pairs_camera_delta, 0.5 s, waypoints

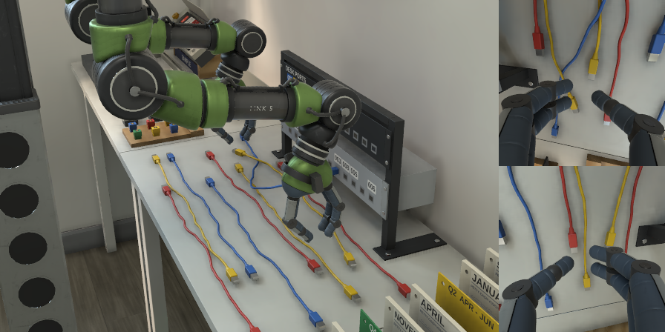R 121 115 1230, 20 86 47, 90 -35 27, 18, tips 0 -18 145, 12 17 146, -12 17 147. L -29 -74 1632, 19 85 49, -92 33 -21, 22, tips 0 20 145, 12 -19 147, -12 -19 147. Base. Camera 1527, -3 -90 -43

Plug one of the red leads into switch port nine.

R: position x=-18 y=+40 z=+53 rotation rx=-7.0 ry=-1.5 rz=+5.1 grip=+4 thumb thumb_x=+0 thumb_y=-2 thumb_z=+0 index index_x=+0 index_y=+2 index_z=+0 middle middle_x=+0 middle_y=+2 middle_z=+0 | L: position x=+0 y=+0 z=+0 grip=-1 thumb thumb_x=+0 thumb_y=+0 thumb_z=+0 index index_x=+0 index_y=+0 index_z=+0 middle middle_x=+0 middle_y=+0 middle_z=+0 | base forward=+0 left=+0 turn_left=+0.0
